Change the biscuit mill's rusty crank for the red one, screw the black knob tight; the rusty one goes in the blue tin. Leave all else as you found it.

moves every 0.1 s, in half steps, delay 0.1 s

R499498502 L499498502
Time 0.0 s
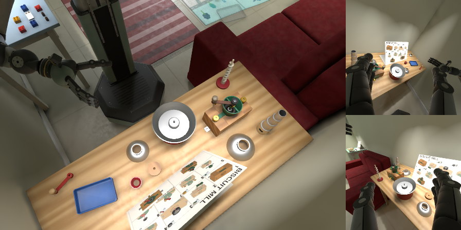C568 R443652346597520483483499402126t500425645i523574647m500574647r477574647e324668406 L540612415484529406407464505126t500576645i523426647m500426647r477426647e539644533

B504503505
B515510519
B527520535
B536527546
B539530550
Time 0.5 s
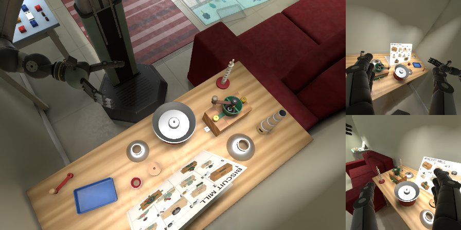C568 R459652344598519490490499401126t500425645i523574647m500574647r477574647e335667398 L551611421491529405407465498126t500576645i523426647m500426647r477426647e542643537

B536527547
B527520536
L482492507 B513510519
R480496503
hold
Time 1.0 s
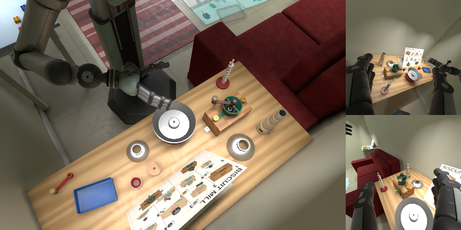C568 R495652345598520502503499400126t500425645i523574647m500574647r477574647e365667380 L577612433503529404408463486126t500576645i523426647m500426647r477426647e550644547

hold
hold
hold
hold
hold
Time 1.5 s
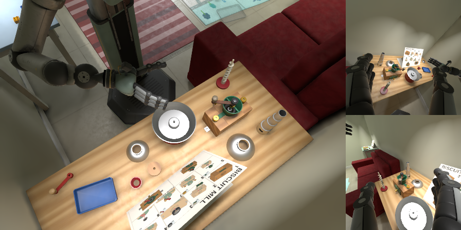C568 R493652344598520502503499400126t500425645i523574647m500574647r477574647e364667380 L575612432503529404408464486126t500576645i523426647m500426647r477426647e550643548

hold
hold
hold
hold
L500498500
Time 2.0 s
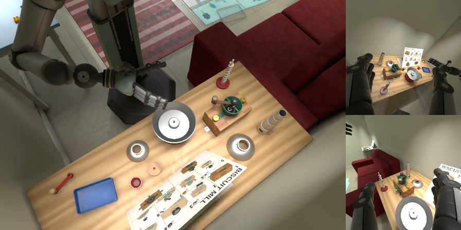C568 R492652345598520502502499400126t500425645i523574647m500574647r477574647e364667380 L574612432503529404408464486126t500576645i523426647m500426647r477426647e550643548

L499498498498502501500
L499498496496502505500e504506492
L501498492498502507500e507508490
L503500488496502508500
L505500486496502508500e508510484
